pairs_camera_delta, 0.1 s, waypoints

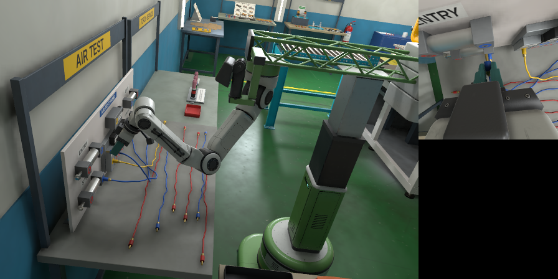R -373 44 1279, -60 69 40, 2 -49 87, 14. Base. Camera 953, 12 -87 -49

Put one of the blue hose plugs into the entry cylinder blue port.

position x=-16 y=-3 z=+1 grip=-14 | base forward=+1 left=+0 turn_left=+0.0
